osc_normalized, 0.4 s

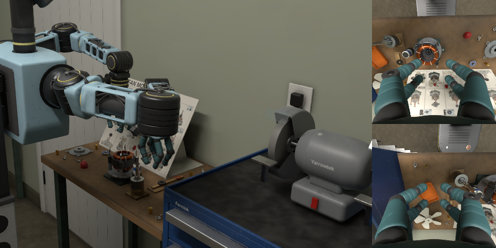R 312 -273 152, 0 0 -100, -1 100 0, 23, tips 19 -20 131, 19 20 131, -19 20 131, -19 -20 131. L 360 -23 187, -1 -1 -100, 2 100 -1, 44, tips 18 30 131, 19 -31 131, -19 -31 131, -19 31 131. Base. Camera -509 -1252 705, 66 68 -32, 73 -68 3

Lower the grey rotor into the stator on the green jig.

[0.091, 0.400, -0.008, 0.000, 0.000, 0.000, 0.59, 0.000, 0.000, 0.000, 0.000, 0.000, 0.000, 0.000, 0.000, 0.000, 0.000, 0.000, 0.000, 0.116, 0.594, 0.034, 0.002, 0.112, -0.142, 1.00, 0.000, -0.084, -0.025, 0.000, 0.114, -0.038, 0.000, 0.113, -0.037, 0.000, -0.113, -0.038, 0.000, 0.000, 0.000]
